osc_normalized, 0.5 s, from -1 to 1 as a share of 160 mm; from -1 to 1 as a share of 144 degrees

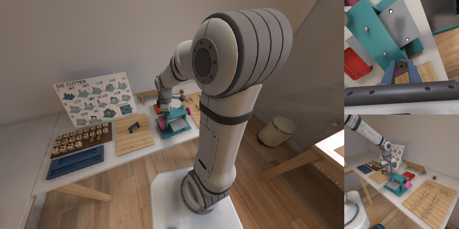R 442 84 145, 0 0 -100, -97 22 0, 24. Base. Camera 0 135 657, 65 -13 -75, -19 -98 0

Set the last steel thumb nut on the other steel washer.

[-0.003, -0.001, -0.059, 0.000, 0.000, 0.000, 1.00, 0.000, 0.000, 0.000]
